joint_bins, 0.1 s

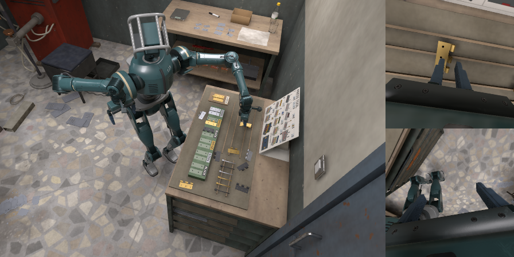R joints 19 119 16 125 -46 100 -142, 257 -328 350, 0 0 -100, 0 -100 0, 110. L joints 98 51 -117 80 -92 66 61, 553 376 60, 16 11 -98, 51 -86 -2, 23. Torso joints 413. Base. Camera 1074 -604 1317, -44 42 -79, 64 77 5

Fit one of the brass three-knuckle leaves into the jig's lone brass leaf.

128 128 128 128 128 128 128 255 126 128 128 127 127 125 128 54 128 128 128 128
